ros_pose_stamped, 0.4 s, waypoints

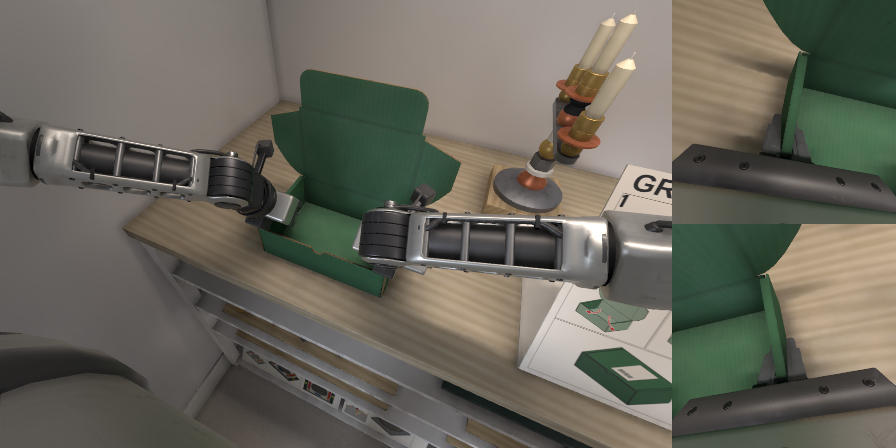R 462 69 26, 56 -1 -83, -2 -100 0, 9. L 467 299 26, 56 0 -83, -2 -100 -1, 9. Base. Head 24 48. Camera 111 33 475, 61 27 -74, 41 -91 0
right_pose: {position: {x: 0.4617, y: 0.0694, z: 0.0257}, orientation: {x: 0.956, y: -0.008, z: 0.294, w: 0.003}}
right_gripper: {position: 0.0092}
left_pose: {position: {x: 0.4670, y: 0.2993, z: 0.0255}, orientation: {x: -0.956, y: 0.009, z: -0.294, w: 0.001}}
left_gripper: {position: 0.0092}
base: {forward: 0.0000, left: 0.0000, turn_left: 0.000}
head: {pan: 0.419, tilt: 0.837}

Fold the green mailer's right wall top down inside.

right_pose: {position: {x: 0.5231, y: 0.0430, z: 0.0272}, orientation: {x: 0.941, y: 0.155, z: 0.295, w: -0.051}}
right_gripper: {position: 0.0067}
left_pose: {position: {x: 0.4501, y: 0.2589, z: 0.0276}, orientation: {x: -0.941, y: -0.154, z: -0.296, w: 0.049}}
left_gripper: {position: 0.0066}
head: {pan: 0.416, tilt: 0.836}
